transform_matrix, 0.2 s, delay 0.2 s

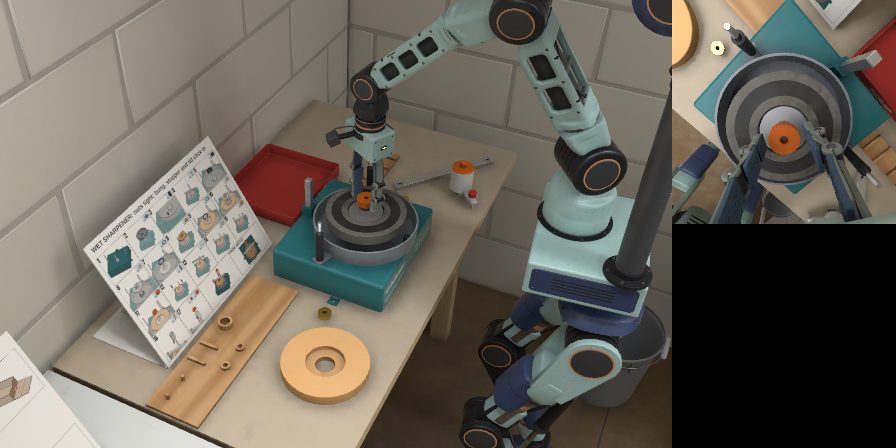R 465 14 965, 1 0 -100, 81 -59 1, 55. Base. Camera 90 1328 2032, 25 -72 -64, -95 -33 1
matrix: 0.589 0.808 0.009 0.465 0.808 -0.589 0.000 0.014 0.005 0.008 -1.000 0.965; gripper: 0.055
base: 0.000 0.000 0.000

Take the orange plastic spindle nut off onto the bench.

matrix: 1.000 -0.028 0.004 0.466 -0.028 -1.000 -0.008 0.013 0.005 0.008 -1.000 0.965
